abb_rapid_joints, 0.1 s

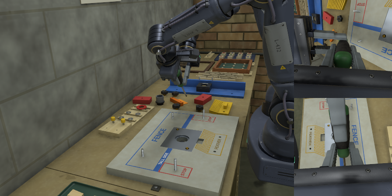R joints -10 26 16 101 19 45 101, 429 49 207, 0 67 -74, 100 0 0, 25. L joints -8 16 -5 102 29 64 -10, 428 80 231, 0 -70 -71, 0 71 -70, 29. Torso joints 521. Base. Camera 140 957 503, 40 -85 -35, -91 -41 -6
T_ROB_R: MoveAbsJ [-10.1,26.4,15.6,101.4,19.1,45.4,101.3], vmax, fine, tool0;
T_ROB_R: g_MoveTo 25.5;
T_ROB_L: MoveAbsJ [-8.4,15.7,-4.8,102.2,29.1,63.6,-9.8], vmax, fine, tool0;
T_ROB_L: g_MoveTo 29.3;
Set_torso [520.8];
Set_base [0.0,0.0,0.0];

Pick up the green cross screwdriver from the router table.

T_ROB_R: MoveAbsJ [-10.1,26.5,15.6,101.2,19.1,45.6,101.4], vmax, fine, tool0;
T_ROB_R: g_MoveTo 48.5;
T_ROB_L: MoveAbsJ [-8.4,15.7,-4.9,102.1,29.1,63.7,-9.7], vmax, fine, tool0;
T_ROB_L: g_MoveTo 0.5;
Set_base [0.0,0.2,0.0];
